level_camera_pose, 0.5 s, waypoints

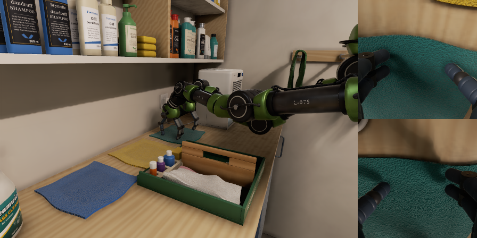R 51 357 1125, 0 100 0, 92 0 -39, 71, tips 0 -45 145, 12 43 147, -12 44 147. L -32 358 984, 0 100 0, -87 0 50, 71, tips 0 45 146, 12 -43 147, -12 -44 147. Base. Camera 386, 1 27 96, 100 -2 0
R513589531500600500592500461071t500500500i500500500m500500500 L492589496500600500413500550071t500500500i500500500m500500500 B500500500

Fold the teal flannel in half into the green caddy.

R513589531500600500592500461072 L492589496500600500413500550072t500501500
